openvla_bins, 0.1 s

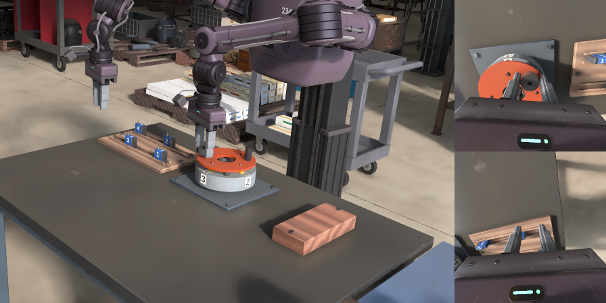R -361 -137 1722, -8 93 36, -59 -33 74, 32. L -60 -4 1560, -8 93 36, -56 -34 76, 36. Base. Camera 660, 8 -93 -36

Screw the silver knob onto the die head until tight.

128 128 128 128 128 128 74 128 128 128 128 128 127 62 128 128 128
